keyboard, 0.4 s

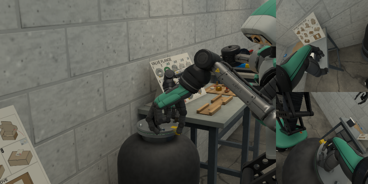R 161 536 1460, 1 100 0, 3 0 -100, 8, tips 18 32 106, 18 64 108, 7 45 62, -10 43 56, -22 41 51. L 75 335 851, 1 100 1, 98 0 -18, 44, tips 15 -17 125, 24 -76 125, 6 -77 125, -10 -40 66, -22 -39 60. Base. Camera 567, -1 26 97, 100 3 0

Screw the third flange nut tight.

R> r2 q45 z5 thumb 0 -2 0 index 0 2 0 middle -1 -1 9 ring 0 -2 9 little 0 -2 5 L> x1
